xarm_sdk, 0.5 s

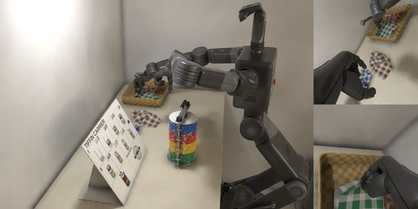R 735 -170 51, 11 3 -99, 86 -50 8, 0, tips 12 39 123, 18 52 125, 6 45 63, -10 43 56, -22 42 51. L 434 137 248, 0 0 -100, -91 42 0, 36, tips 15 -12 125, 15 -82 126, 6 -44 74, -10 -40 66, -21 -39 60. Base. Camera -140 1652 954, 34 -83 -44, -93 -38 0
right.set_servo_cartesian([735.3, -169.7, 51.0, 175.6, -4.6, 60.4])
right.set_gripper_position(0)
right.move_thumb(12.3, 39.1, 123.1)
right.move_index(18.3, 52.1, 124.6)
right.move_middle(6.2, 44.8, 63.1)
right.move_ring(-10.2, 42.8, 56.2)
right.move_little(-21.9, 42.1, 50.7)
left.set_servo_cartesian([433.7, 136.7, 247.9, 179.9, -0.2, -114.9])
left.set_gripper_position(319)
left.move_thumb(15.1, -11.7, 124.6)
left.move_index(15.5, -81.7, 125.5)
left.move_middle(6.5, -43.8, 74.3)
left.move_ring(-9.6, -39.9, 66.0)
left.move_little(-21.5, -38.8, 59.6)
base.move(0.0, 0.0, 0.0)

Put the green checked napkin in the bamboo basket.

right.set_servo_cartesian([740.8, -171.0, 39.9, 174.0, -6.3, 60.4])
right.move_thumb(17.5, 56.8, 116.0)
right.move_index(19.6, 35.3, 116.3)
right.move_middle(6.2, 44.5, 63.7)
right.move_ring(-10.3, 42.7, 56.7)
right.move_little(-21.4, 42.1, 50.5)
left.set_servo_cartesian([433.8, 136.8, 247.9, 179.9, -0.2, -114.9])
left.move_thumb(15.2, -11.8, 124.6)
left.move_index(15.7, -82.0, 125.9)
left.move_middle(5.7, -43.6, 74.5)
left.move_ring(-9.6, -39.9, 66.2)
left.move_little(-21.0, -38.9, 59.0)
base.move(-0.1, 0.0, 0.0)
